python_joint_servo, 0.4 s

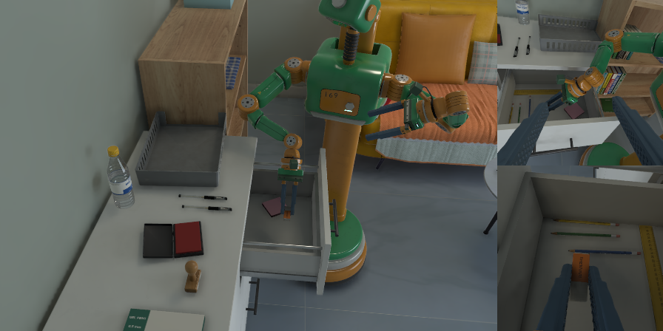R joints 66 35 -95 107 -154 63 75, 460 -73 116, 63 15 -76, 24 -97 0, 20. L joints 87 50 -40 72 -51 103 -29, 374 130 446, -2 -86 -50, -95 -13 27, 80. Torso joints 639. Camera 1489 176 1136, -73 -27 -62, -35 94 0
right.servo_j([1.157, 0.618, -1.664, 1.863, -2.694, 1.092, 1.312])
right.gripper.move(0.020)
left.servo_j([1.515, 0.867, -0.704, 1.250, -0.886, 1.797, -0.513])
left.gripper.move(0.080)
torso.move(0.639)

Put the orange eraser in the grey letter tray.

right.servo_j([1.276, 0.590, -1.552, 2.010, -2.565, 1.507, 1.530])
right.gripper.move(0.000)
left.servo_j([1.516, 0.867, -0.705, 1.251, -0.887, 1.797, -0.512])
